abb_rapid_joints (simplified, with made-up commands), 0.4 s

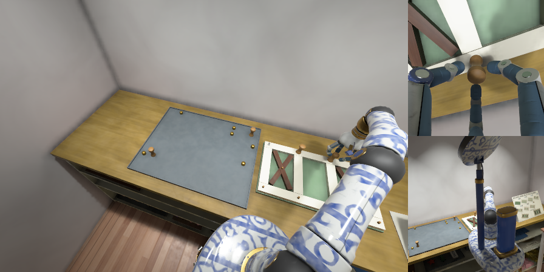R joints 30 70 13 39 -13 73 -61, 642 -275 83, -1 1 -100, 77 64 0, 39, tips 0 -27 146, 24 13 146, -24 14 147. Torso joints 574. Base. Camera 12 176 773, 60 21 -78, 33 -94 0
MoveAbsJ [29.8,69.7,13.4,38.6,-12.6,73.3,-61.3], v10, fine, tool0;
g_MoveTo 38.5;
Set_thumb [0.0,-27.4,146.2];
Set_index [23.5,13.4,146.3];
Set_middle [-23.7,13.6,146.6];
Set_torso [573.7];
Set_base [0.0,0.0,0.0];

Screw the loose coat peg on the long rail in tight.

MoveAbsJ [32.1,70.1,20.6,39.1,-19.7,73.6,-110.7], v80, fine, tool0;
g_MoveTo 27.5;
Set_thumb [0.0,-20.4,146.2];
Set_index [16.5,9.4,146.3];
Set_middle [-16.7,9.6,146.6];
Set_base [0.0,-0.1,0.0];
